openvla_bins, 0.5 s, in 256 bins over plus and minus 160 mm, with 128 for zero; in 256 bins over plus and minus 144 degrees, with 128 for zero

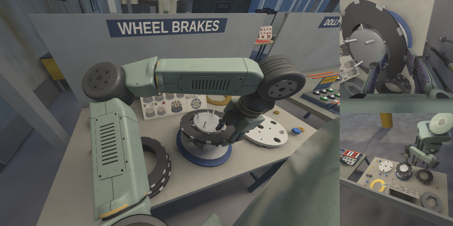R 197 77 441, -6 60 80, 29 77 -56, 50. Base. Head -34 40. Camera 508, 0 -77 -64

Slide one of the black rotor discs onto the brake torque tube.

130 143 130 137 126 130 65 128 128 128 128 128
